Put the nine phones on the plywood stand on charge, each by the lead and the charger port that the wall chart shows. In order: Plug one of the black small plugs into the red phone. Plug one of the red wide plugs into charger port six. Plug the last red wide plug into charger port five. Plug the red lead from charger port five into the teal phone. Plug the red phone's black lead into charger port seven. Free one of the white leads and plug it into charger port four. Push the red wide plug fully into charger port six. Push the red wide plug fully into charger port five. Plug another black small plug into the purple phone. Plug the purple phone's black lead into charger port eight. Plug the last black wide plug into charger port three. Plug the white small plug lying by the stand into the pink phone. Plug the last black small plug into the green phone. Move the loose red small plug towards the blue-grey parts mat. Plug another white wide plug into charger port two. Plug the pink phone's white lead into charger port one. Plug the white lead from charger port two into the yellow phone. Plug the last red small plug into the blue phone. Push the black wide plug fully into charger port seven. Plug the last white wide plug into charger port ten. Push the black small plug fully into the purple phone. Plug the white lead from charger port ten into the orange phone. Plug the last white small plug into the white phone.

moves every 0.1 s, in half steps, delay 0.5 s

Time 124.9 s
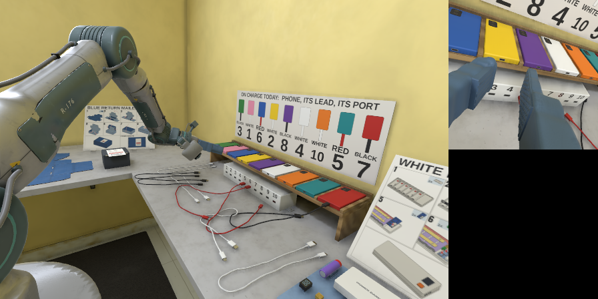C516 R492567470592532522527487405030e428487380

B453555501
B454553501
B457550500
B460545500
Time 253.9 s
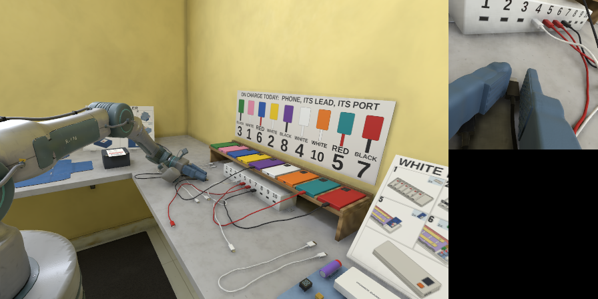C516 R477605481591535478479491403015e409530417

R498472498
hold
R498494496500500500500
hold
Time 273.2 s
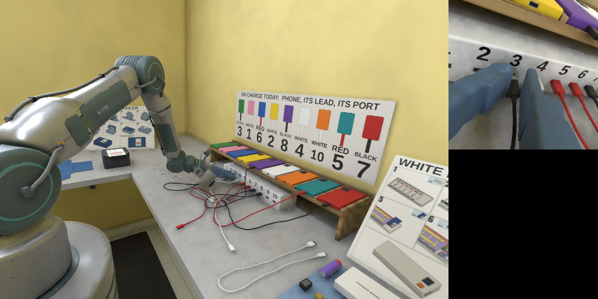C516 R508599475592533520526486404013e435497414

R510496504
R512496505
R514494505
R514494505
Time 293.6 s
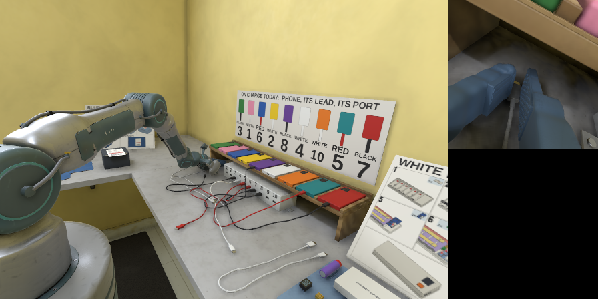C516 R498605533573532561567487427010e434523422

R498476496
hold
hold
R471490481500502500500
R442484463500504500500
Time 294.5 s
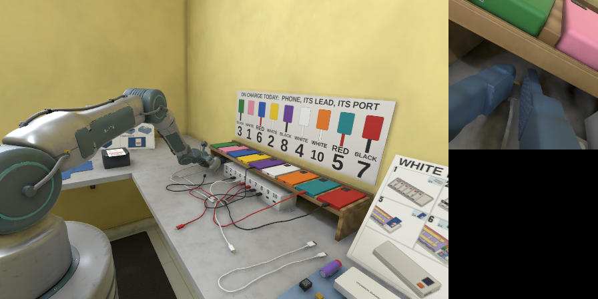C516 R498601532573532561567487427010e434519422

R451436470502514500500
R482416491502514500500
R514416511502512500500
R531432521502510500500
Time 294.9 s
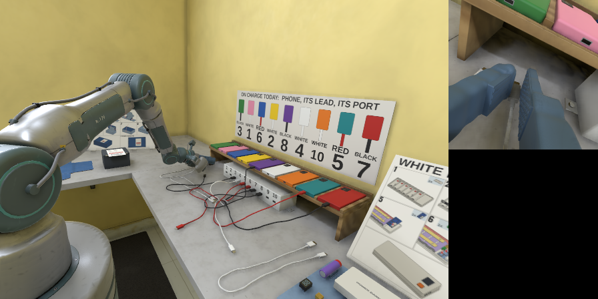C516 R482598522575532558563488424010e425509421

R539460526502508498500
R535482522
R522494511
R508494502500500500500
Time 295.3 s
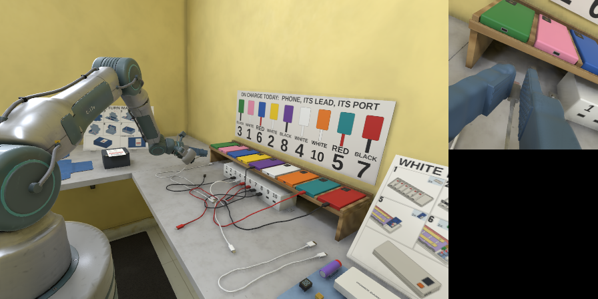C516 R475584518580530551556489418010e417499418

hold
hold
R516494503510500492500
R534490507519498487500
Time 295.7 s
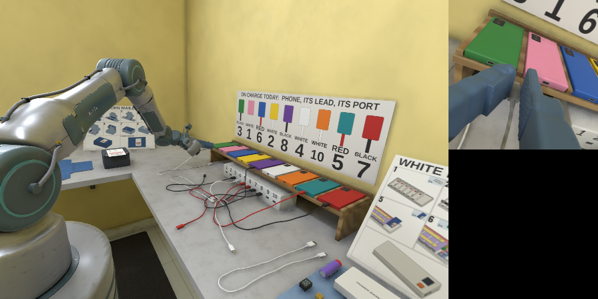C516 R482578523583529548553489416010e420499418

R544490510521498483500
R544488510521498481500
R542490510523498481500
R540490508521498483500
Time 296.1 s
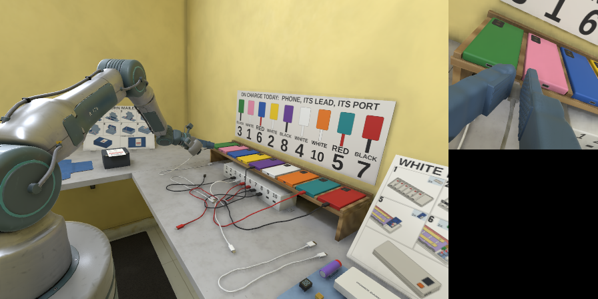C516 R483578524583529548553489416010e420500418

R526496503513498489500
R508502500
R496510496
R492516494
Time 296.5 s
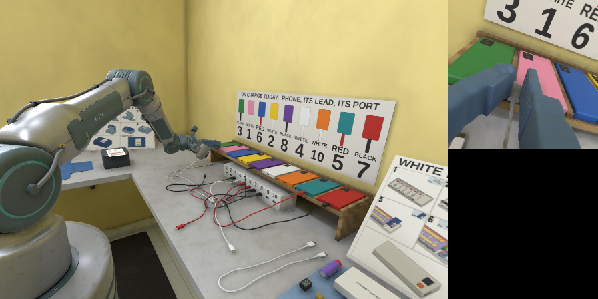C516 R492576526585512552553496415010e425506420

R492516494
hold
R494510494498500502497
hold
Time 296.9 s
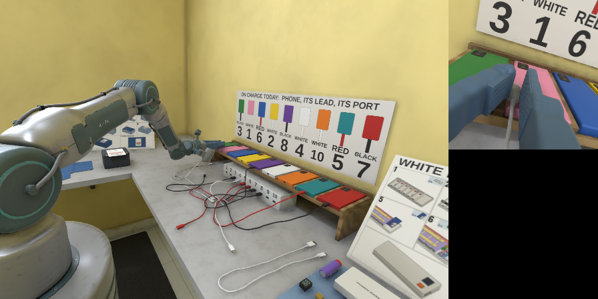C516 R497576527585502553553499415010e428513421

hold
hold
hold
R496512496
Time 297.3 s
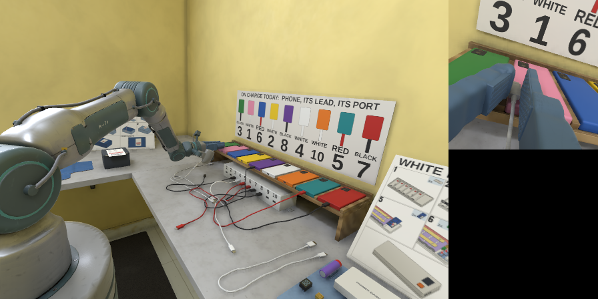C516 R496577527585501553553499415011e428514422

R496514496
hold
R496514496498500502500
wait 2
R496518496
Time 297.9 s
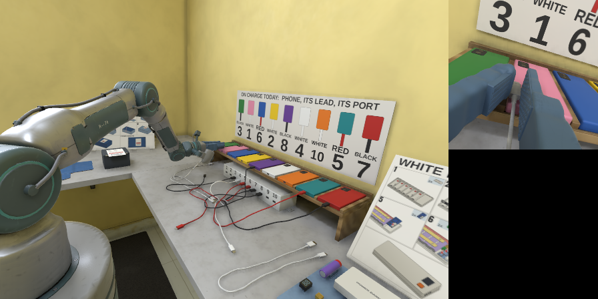C516 R496577527585501553553499415010e428514422

R496520496
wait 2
R496522496
R496524496
hold
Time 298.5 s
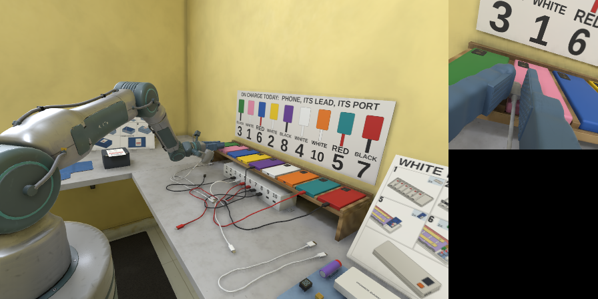C516 R496577527585501553553500415010e428515422

hold
R496526496
R496528496
R496530496
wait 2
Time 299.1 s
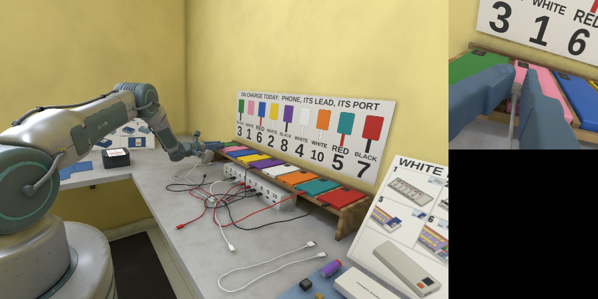C516 R496577527585500553553500415010e428516422

R496532496
R496534496
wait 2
R496522496
R496512496
R500510496
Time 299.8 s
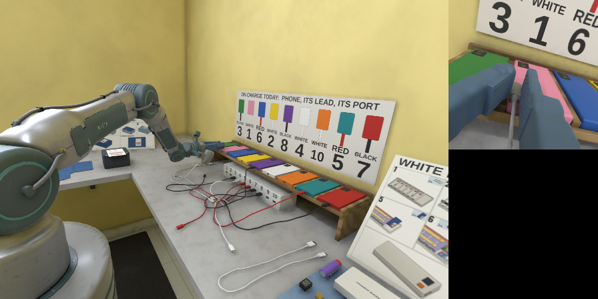C516 R496577527585500553553501415011e428516422

R502510498496500502495
R502506498
R502502498
R502494498
R498486494
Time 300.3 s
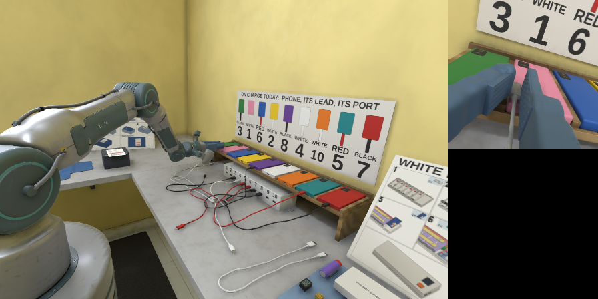C516 R496577527585501553553500415011e428515422

R485486475500500502500
R470492453498500504500
R466500445496500506500
R472510451496502508500
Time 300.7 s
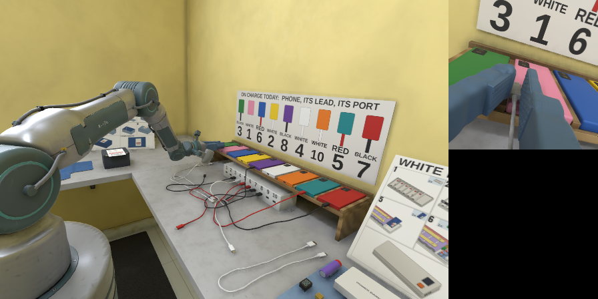C516 R496577527585502553553499415010e428514422

R483518465498502506500
R491522480498500504500
R498514490
hold
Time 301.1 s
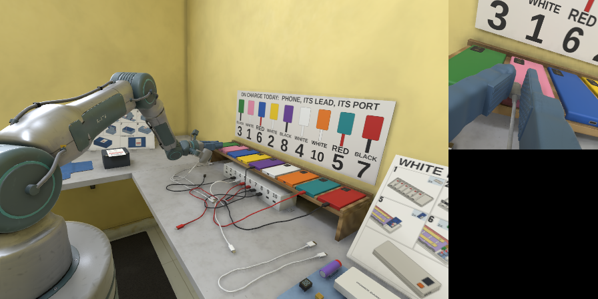C516 R493576521585504553553499415010e427508420

R498496496
hold
hold
hold
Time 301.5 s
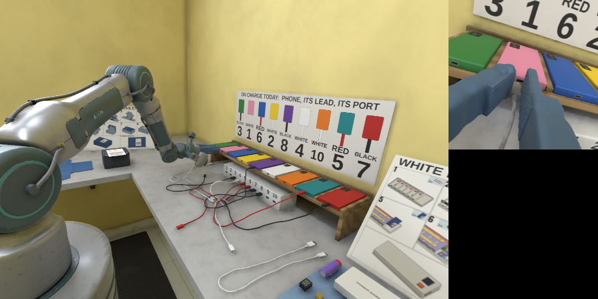C516 R490580515584509553553499415010e425503419

R508496498498504500500
R514496499496506502500
R514498501
R508496500
R504496500
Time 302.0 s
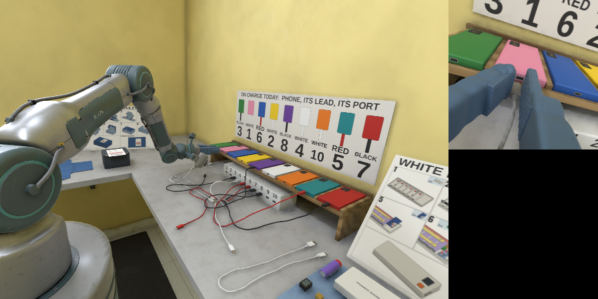C516 R490580515584509553553499415010e425503419

R502496500
R504496502
R504496502
R504496502
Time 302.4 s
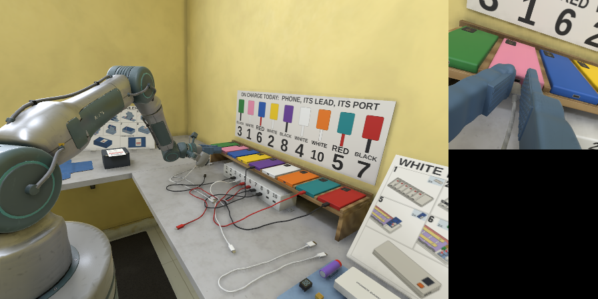C516 R493580516586511550551498414010e426504419

R506496502
R508496502
R510494504
R510494504
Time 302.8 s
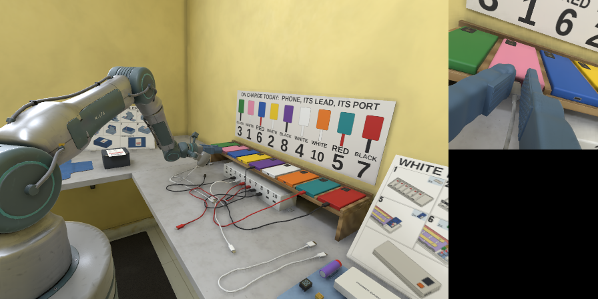C516 R494580516586511551551498414010e427504419

R512494505502500498500
hold
hold
hold
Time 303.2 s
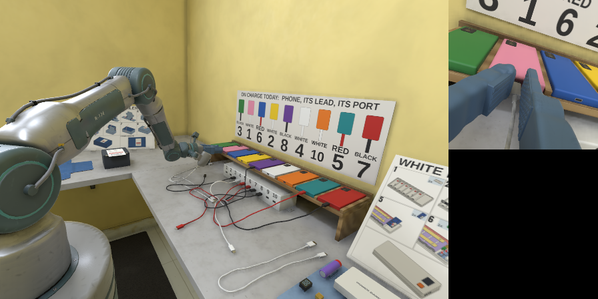C516 R494580517585511551551498414010e427505419

R504496498502500498510
R502496496502500498504
hold
R496496494
R490492492
R484484489
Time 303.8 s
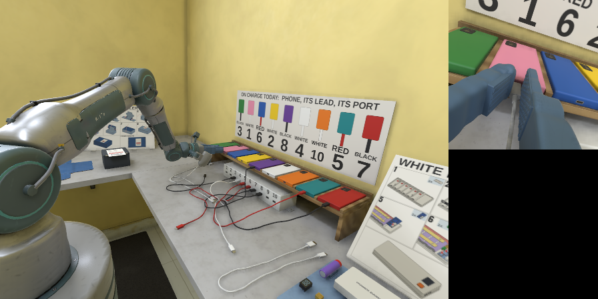C516 R495580517585511551551498414010e427505419

R479470487
R473458483500500500515
R461460476
R449470468
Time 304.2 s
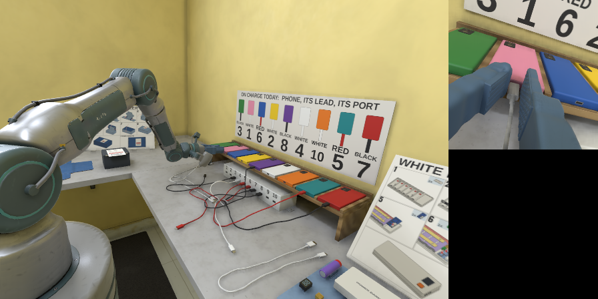C516 R495580517586510551551498414014e428505419

R440464461
R440452461
R461462474500502500500
R484484489
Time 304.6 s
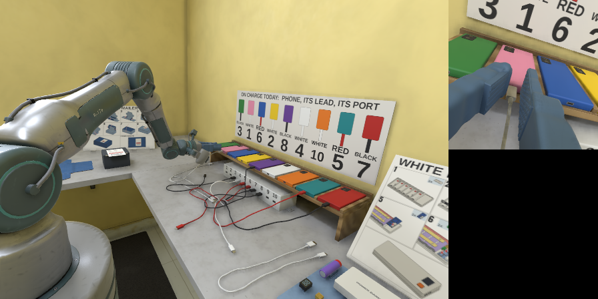C516 R491576515585510551551498414014e425500417

hold
hold
hold
B497493500
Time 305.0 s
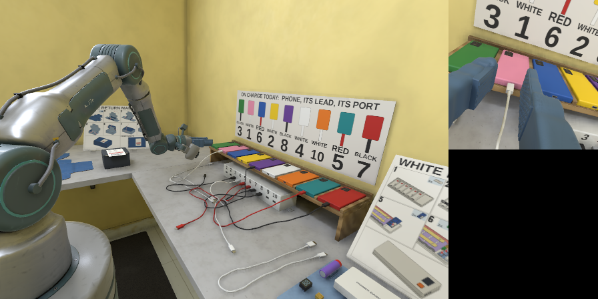C516 R480568507585510551552498414029e419489413

B492481500
B486468500
B481457500
B478448501
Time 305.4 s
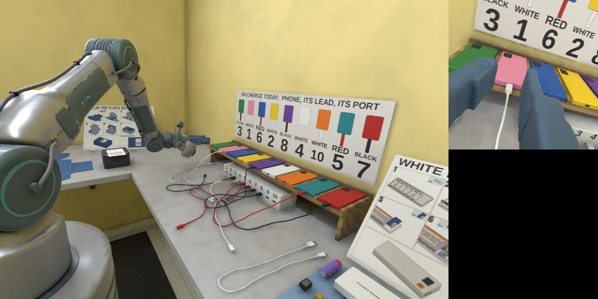C516 R479567506586510551551498414029e417488412

B476443501
B475442500
B476444500
B478449500
